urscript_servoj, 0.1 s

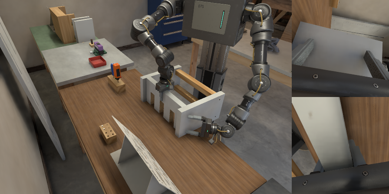R joints 79 10 -116 92 -63 -12 105, 456 -95 140, 0 -1 -100, 92 -39 0, 35. L joints 33 23 -77 41 9 61 136, 545 129 97, 34 -94 0, 2 1 100, 108. Torso joints 896. Base. Camera 1400 449 937, -65 -48 -59, -59 81 -1
servoj([1.3768, 0.1746, -2.0229, 1.6133, -1.0992, -0.2071, 1.8312]) # right
rq_move(174) # right
servoj([0.5688, 0.4053, -1.3455, 0.7125, 0.1534, 1.0568, 2.3681]) # left
rq_move(5) # left
set_torso([0.896])
set_base([0.000, 0.000, 0.0000])

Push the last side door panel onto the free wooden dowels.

servoj([1.3780, 0.1507, -2.0182, 1.5947, -1.0963, -0.2024, 1.8310]) # right
rq_move(255) # right
servoj([0.5980, 0.4358, -1.4218, 0.8465, 0.1467, 0.9276, 2.3214]) # left
rq_move(1) # left
